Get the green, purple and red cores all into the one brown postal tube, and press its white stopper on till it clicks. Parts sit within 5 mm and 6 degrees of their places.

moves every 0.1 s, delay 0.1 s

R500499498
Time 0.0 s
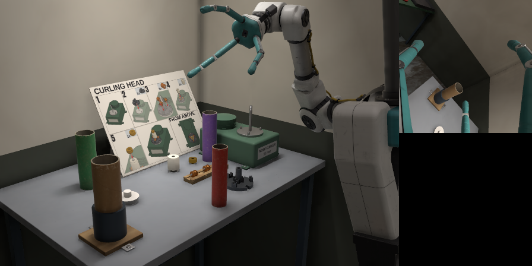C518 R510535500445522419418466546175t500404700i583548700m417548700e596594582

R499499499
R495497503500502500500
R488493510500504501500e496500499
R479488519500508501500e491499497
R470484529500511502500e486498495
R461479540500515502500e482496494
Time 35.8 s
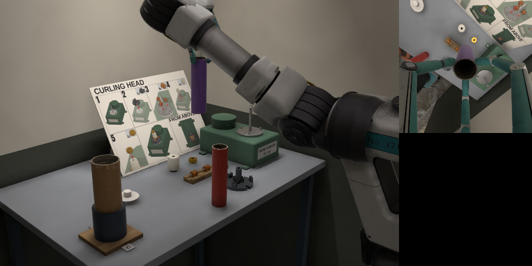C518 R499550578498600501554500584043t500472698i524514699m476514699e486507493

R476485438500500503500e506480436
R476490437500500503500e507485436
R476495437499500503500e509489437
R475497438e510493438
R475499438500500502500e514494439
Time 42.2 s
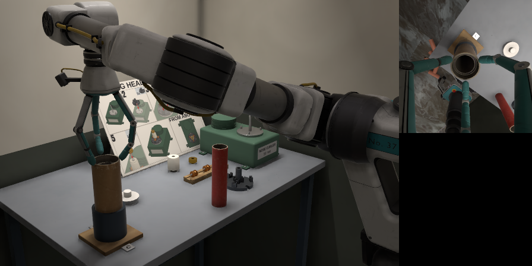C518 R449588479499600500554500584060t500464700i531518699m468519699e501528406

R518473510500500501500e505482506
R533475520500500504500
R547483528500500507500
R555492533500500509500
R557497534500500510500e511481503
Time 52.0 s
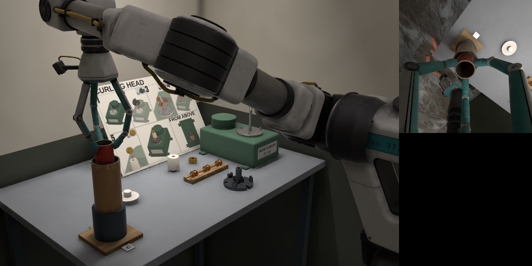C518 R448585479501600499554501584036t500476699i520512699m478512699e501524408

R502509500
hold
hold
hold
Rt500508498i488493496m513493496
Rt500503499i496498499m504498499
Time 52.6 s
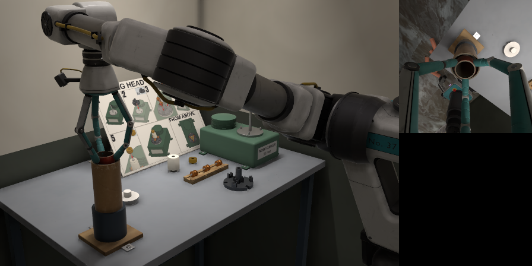C518 R448589479500600499554501584039t500474699i522513699m477513699e501526407

Rt500499500i501500500m499500500
Rt500499500i501501500m499501500
Rt500498500i501501500m499501500
Rt500498500i502501500m498501500
Rt500496500i503502500m497502500
Ri504502500
Ri504502500m498501500
Rt500499500
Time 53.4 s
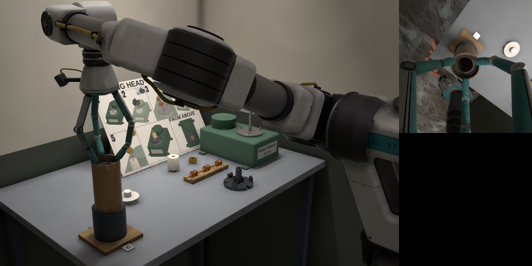C518 R448589479500600499554501584048t500469699i526515699m473515699e501526407

R501496501t500499501
R502486505
R502475512
R504473528502500504500e494483517
R506480545504500507500i500500501
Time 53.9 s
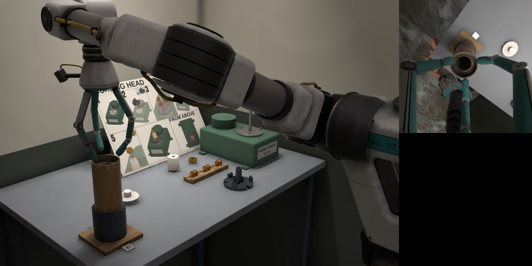C518 R448584481500600499554501584050t500468700i528516699m473516699e500523410

R507492557505500510500
R508502562506500512500
R507512561507500513500e484496521
R508520559507501513500
R508530554508501513500
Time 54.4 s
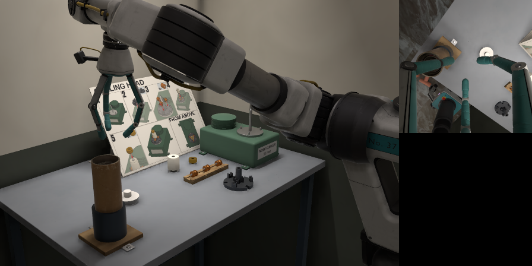C518 R449584505485599506553503585051t500468700i528516700m473516699e495518419

R508539548508500513500
R507548539508500514500e484510513
R506554530507500514500e484512512
R506555520507501513500e487513508
R505552512506501511500e487516505
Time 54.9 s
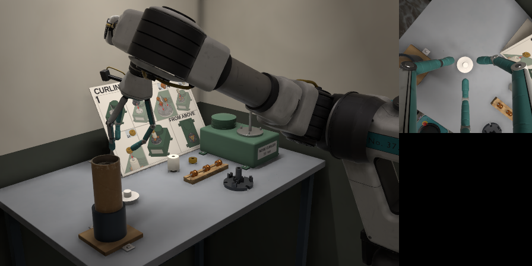C518 R450602524466593516553505585051t500468700i528516700m473516699e488521425

R504541506505500508500
R504529502504500506500
R503516501
hold
hold
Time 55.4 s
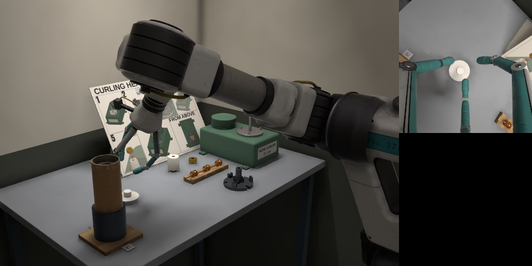C518 R451616527457588522553505585051t500468700i528516700m473516699e486526425

hold
R502499500
hold
R501502500498500497500t500505500i495497500m504498501
R500508500495500491500
R498514501492500486500t500506500i495497500m504498500
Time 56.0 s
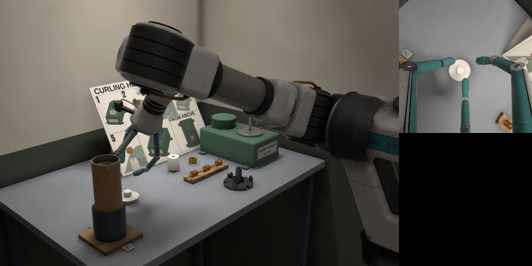C518 R451618526460590520553505585043t500472700i524514700m475514700e485526426

R498517502491500482500t500502499i498498499
R498518503491500481500t500506499i492495498m508495498
R498519502491500481500t500502500i499499500m502499500
R498520502491500481500t500502500i497498500m503498500
R498522502490500481500t500499501i502501501m498501501
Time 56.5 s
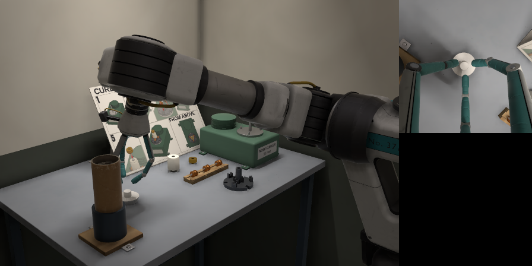C518 R451627526486599507554502584031t500478699i519511699m481511699e477533435

R498521502492500484500e482521528
R500519502t500499500e488515519
R501514501i501501500
R502509500
R501505499
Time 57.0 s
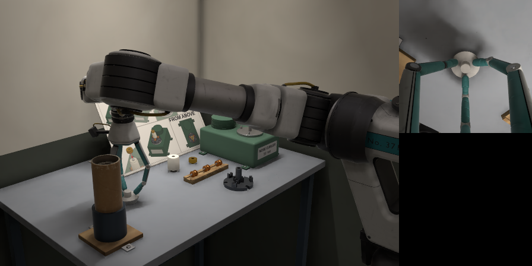C518 R451635526500600500554500584033t500477699i520512700m480512700e473539442

hold
hold
hold
Rt500502500i498499500m503499500
Rt500508500i493496500m507496500
Rt500501500i498499500m502499500
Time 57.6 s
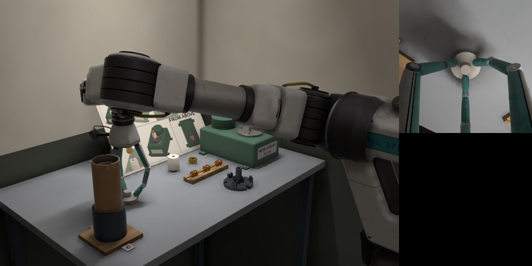C518 R451636526500600500554500584027t500480699i517510700m483510700e473539442

Rt500507498i491495497m509495497
Rt500512496i484490494m516491494
Rt500517495i480488492m520488492
R502496500t500512496i485490494m514492495
R502484500t500509498i488492496m510494497
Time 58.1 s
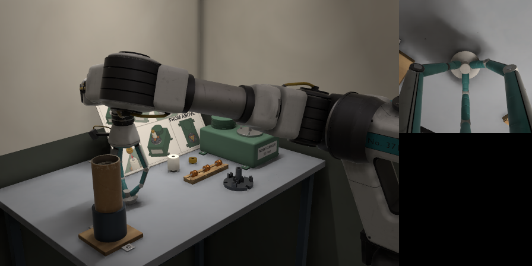C518 R451636526500600500554500584016t500484698i513508698m489507698e473539442

R502469500
R501453498t500509497m510494496e506481500
R502442496e509475497
R501436493
R501434489
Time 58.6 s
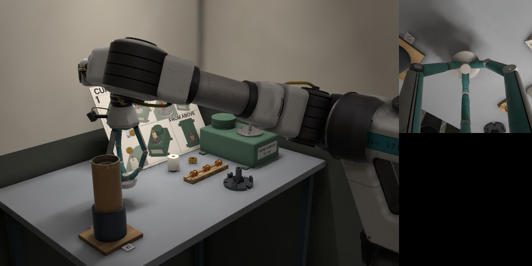C518 R451617525499600500554500584017t500484698i513508699m489507698e476530439

R501436483e515478488
R500438476e518477485
R500442469e520480480
R500446462e521485476
R499454454e522491471
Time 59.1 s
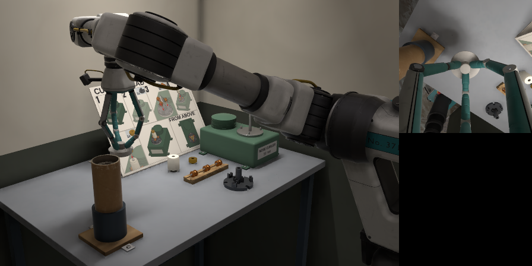C518 R451592515499600500554500584017t500484698i513508699m489507698e485521431

R499462447e523496468
R499472442e526499464
R499480439499500499500e526503464
R499488441i488491495e524506467
R499494446
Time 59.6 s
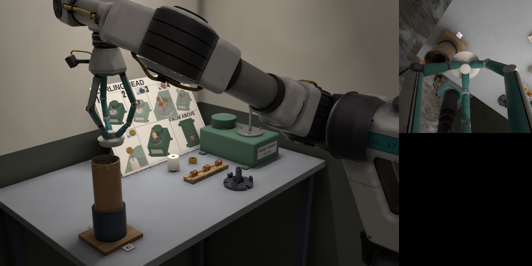C518 R449581491500600500554500584016t500484698i513508699m489507698e497520415

R499500458
R500503471
R501504484
hold
hold
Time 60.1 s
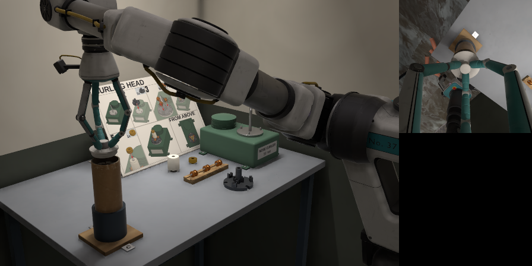C518 R449582479500600500554500584016t500484698i513508699m489507698e502523408

hold
hold
R502503500502500502500
R504507500503500503500
R504510499
R503509499502500501500
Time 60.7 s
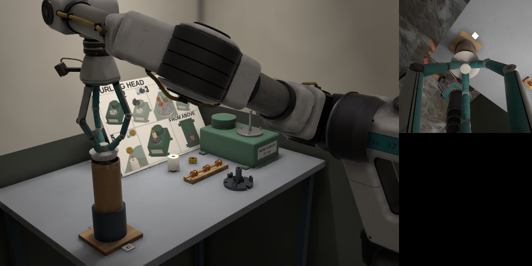C518 R449584479498600502554499584016t500484698i513508699m489507698e503525405

R502509500
R502510500
R502510500
R502510500
R501510500e496504500
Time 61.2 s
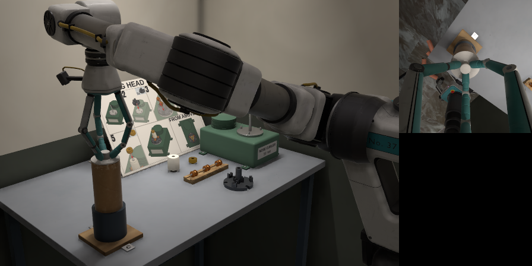C518 R449588479498600503554499584016t500484698i513508699m489507698e503528404

R501511500t500510497i486489494m512492495
Rt500512497i484488493m514491495
R501509500t500514496i481489493m516490494
R501504500
R501499500
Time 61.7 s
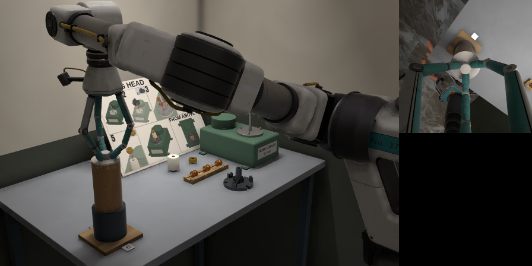C518 R449589479497600503554499584016t500484698i513508698m489507697e503528404

R501498500
hold
hold
Rt500510497i486491495m512492495
Rt500503499i495497498m504497498
Rt500499500i501500500m499500500
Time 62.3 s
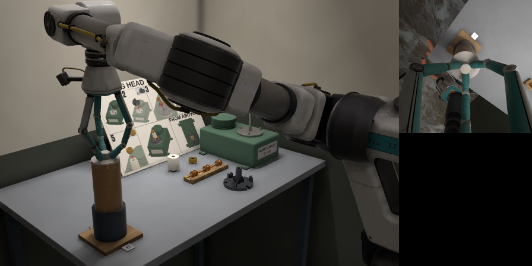C518 R449588479498600503554499584018t500483698i514509699m488508698e503527404

Rt500499500i501501500m499501500
Rt500499500i501501500m499501500
Rt500498500i501501500m498501500
Rt500494500i506503500m494503500
Rt500493501i509504500m492504501
Ri507503500m493503501
Rt500496501i502501500m494503501
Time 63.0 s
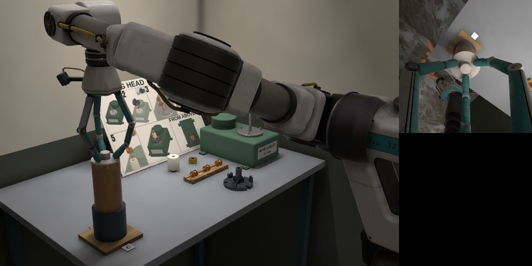C518 R449588479498600503554499584035t500476699i523513699m481511698e503527404

R502497500t500496501m495502501
R503486500i500500501m496502502
R505472500500500502500t500497501m497502502
R510460499500500508500t500500501m501500500e515481499
R517456499500500514500t500501500e527477493
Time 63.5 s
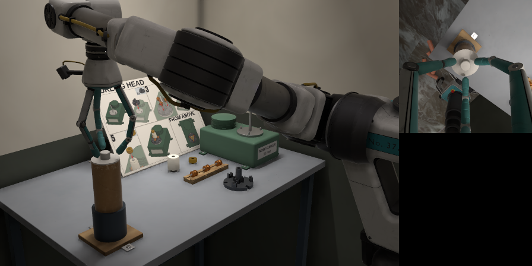C518 R450581479496600503554500584042t500472700i523514700m476514700e505524404

R524456499500500519500e537476488
R529458499500500521500
R532461499500500522500
R534465499500500520500e531498484
R529471498500500517500e517508487
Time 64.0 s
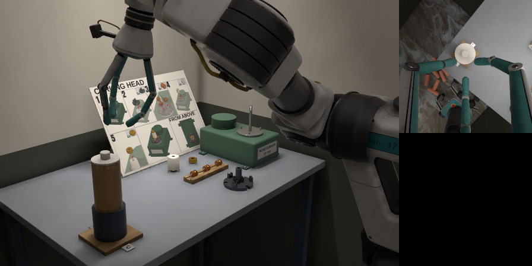C518 R459564478467594503552516584040t500473700i523513700m477514700e523516398

R522478499500499513500e504513490
R512487499e498510495
R507493500
R503497500500500501500
hold
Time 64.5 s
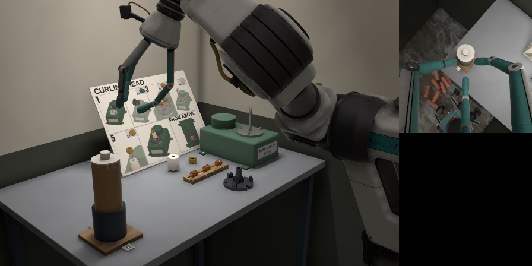C518 R464558478456590503549522585040t500473700i523513700m477514700e524519395

R502499500
hold
hold
hold
hold
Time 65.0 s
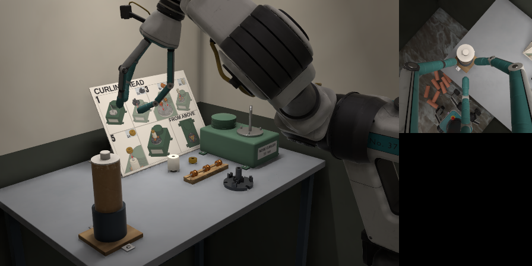C518 R464558478456590503549522585040t500473700i523513700m477514700e524519395

hold
hold
hold
hold
hold
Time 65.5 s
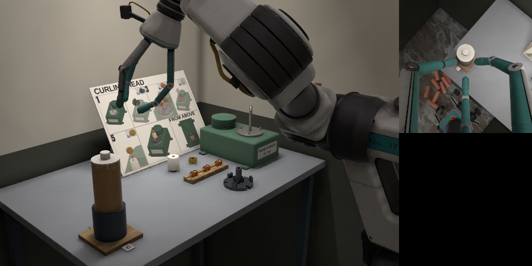C518 R464558478456590503549522585040t500473700i523513700m477514700e524519395

done
